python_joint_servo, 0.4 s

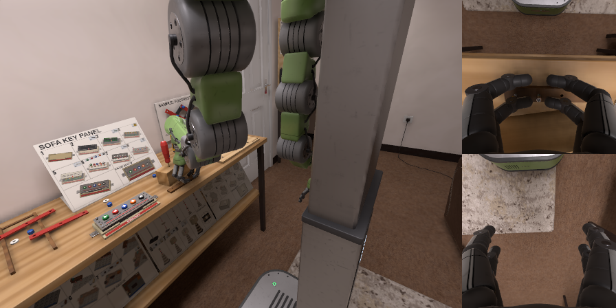R joints 94 -13 0 77 158 76 65, 66 -423 609, 0 0 -100, 100 -1 0, 126, tips 18 -74 147, 18 74 147, -18 74 147, -18 -74 147. L joints -25 10 35 50 140 120 74, 508 -4 839, -4 0 -100, 0 100 0, 18, tips 18 17 131, 18 -17 131, -18 -17 130, -18 17 131. Torso joints 763. Base. Camera -181 475 1330, 60 -68 -43, -78 -62 -9
right.servo_j([1.637, -0.221, 0.007, 1.347, 2.766, 1.331, 1.138])
right.gripper.move(0.126)
right.move_thumb(0.018, -0.074, 0.147)
right.move_index(0.018, 0.074, 0.147)
right.move_middle(-0.018, 0.074, 0.147)
right.move_ring(-0.018, -0.074, 0.147)
left.servo_j([-0.432, 0.174, 0.605, 0.881, 2.447, 2.089, 1.298])
left.gripper.move(0.018)
left.move_thumb(0.018, 0.017, 0.131)
left.move_index(0.018, -0.017, 0.131)
left.move_middle(-0.018, -0.017, 0.130)
left.move_ring(-0.018, 0.017, 0.131)
torso.move(0.763)
base.move(0.000, 0.000, 0.000)

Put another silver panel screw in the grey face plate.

left.servo_j([-0.431, 0.178, 0.605, 0.877, 2.447, 2.088, 1.288])
left.gripper.move(0.007)
left.move_thumb(0.018, 0.012, 0.131)
left.move_index(0.018, -0.011, 0.131)
left.move_middle(-0.018, -0.012, 0.130)
left.move_ring(-0.018, 0.011, 0.131)
